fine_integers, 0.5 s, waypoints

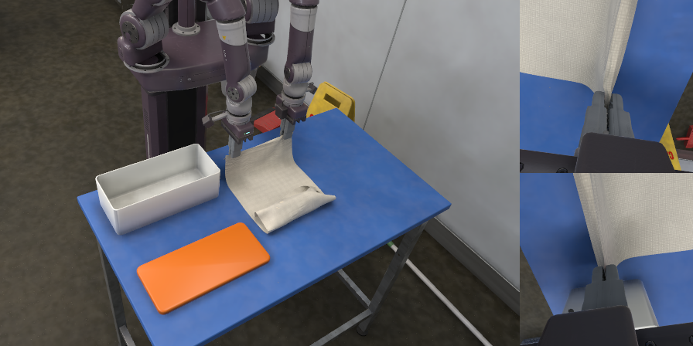R 360 -58 108, -1 0 -100, 100 0 -1, 2. L 358 130 108, 0 0 -100, -100 0 0, 6. Base. Camera 1210 -647 1016, -56 46 -69, 55 83 11
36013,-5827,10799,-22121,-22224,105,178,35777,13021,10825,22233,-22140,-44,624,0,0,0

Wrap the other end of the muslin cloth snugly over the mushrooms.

46956,-5614,19525,-22202,-22301,-82,286,46668,13166,19593,22329,-22222,118,488,0,-3,0
